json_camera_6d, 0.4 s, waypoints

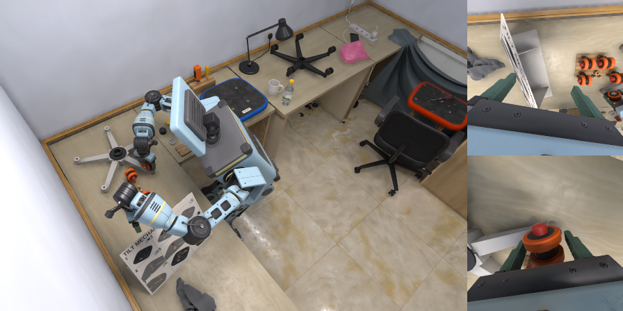R -502 58 1802, -6 59 80, 91 36 -20, 74. L -422 270 1326, -7 59 80, -38 -76 53, 110. Base. Camera 2333, 7 -60 -80
{"right": {"position": [-0.502, 0.058, 1.802], "rotation": [0.406, -0.719, 0.564, 0.912, 0.360, -0.197], "gripper": 0.074}, "left": {"position": [-0.422, 0.270, 1.326], "rotation": [-0.922, 0.265, -0.281, -0.379, -0.760, 0.529], "gripper": 0.110}, "base": [0.000, 0.000, 0.000]}

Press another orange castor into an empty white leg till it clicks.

{"right": {"position": [-0.500, 0.044, 1.783], "rotation": [0.405, -0.720, 0.563, 0.912, 0.361, -0.194], "gripper": 0.074}, "left": {"position": [-0.422, 0.270, 1.326], "rotation": [-0.922, 0.265, -0.281, -0.379, -0.760, 0.528], "gripper": 0.110}, "base": [0.000, 0.000, 0.000]}
